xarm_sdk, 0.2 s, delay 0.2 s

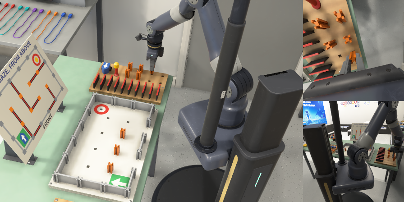R 481 170 48, 0 0 -100, 85 -53 0, 17. Base. Camera -840 743 1168, 67 -30 -68, -35 -94 7
arm.set_servo_cartesian([481.2, 169.6, 48.1, 180.0, 0.0, 57.7])
arm.set_gripper_position(134)
base.move(0.0, 0.0, 0.0)

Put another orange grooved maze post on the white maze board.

arm.set_servo_cartesian([436.9, 203.0, 105.3, 180.0, 0.0, 57.7])
arm.set_gripper_position(2)
